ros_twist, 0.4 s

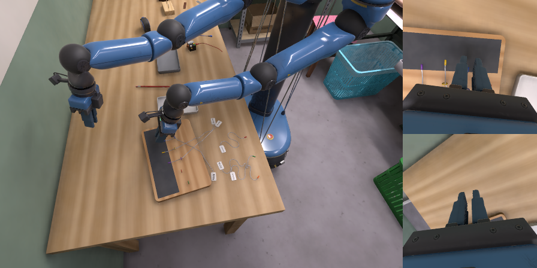R 789 -419 158, 26 -8 -96, -89 -40 -21, 14. L 684 -237 50, 26 -31 -91, -76 -65 0, 14. Camera 976 100 739, -47 -25 -85, -48 88 0

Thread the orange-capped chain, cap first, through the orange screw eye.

right_twist: {linear: {x: 0.000, y: 0.000, z: 0.098}, angular: {x: 0.00, y: 0.00, z: 0.00}}
right_gripper: {position: 0.014}
left_twist: {linear: {x: -0.001, y: 0.000, z: 0.098}, angular: {x: 0.00, y: 0.00, z: 0.00}}
left_gripper: {position: 0.014}
